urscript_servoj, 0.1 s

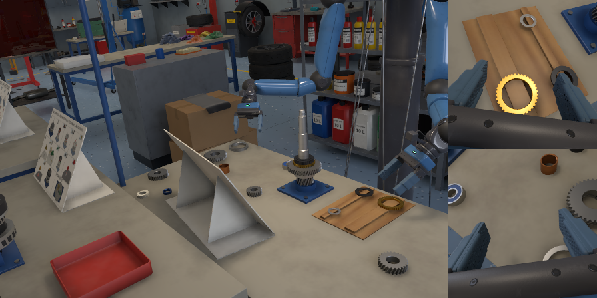R joints 47 4 93 49 -88 101, 482 -400 110, 64 43 -64, 55 -83 0, 94. L joints 25 10 81 47 -72 108, 592 282 90, 59 -50 -64, -64 -77 1, 90. Torso joints 707. Base. Camera 1689 749 695, -63 -68 -37, -70 70 -11
servoj([0.8218, 0.0681, 1.6262, 0.8606, -1.5301, 1.7714]) # right
rq_move(1) # right
servoj([0.4353, 0.1828, 1.4189, 0.8210, -1.2643, 1.8892]) # left
rq_move(10) # left
set_torso([0.707])
set_base([0.000, 0.000, 0.0000])

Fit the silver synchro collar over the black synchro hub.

servoj([0.9177, 0.1215, 1.4849, 0.8697, -1.5128, 1.6706]) # right
set_base([0.000, 0.000, 0.0002])
